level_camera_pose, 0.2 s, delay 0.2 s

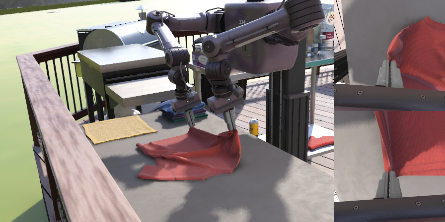R 64 524 1475, 20 98 8, -90 21 -38, 2. L 189 456 1229, 20 98 8, -90 22 -38, 2. Base. Camera 1375, -2 30 95, 100 7 0
R516631619520598508410521462002 L547614557520598508410522462002 B500500500

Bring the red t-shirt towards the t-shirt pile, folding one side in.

R513630617523597510411525463000 L540615554524597510411526462000
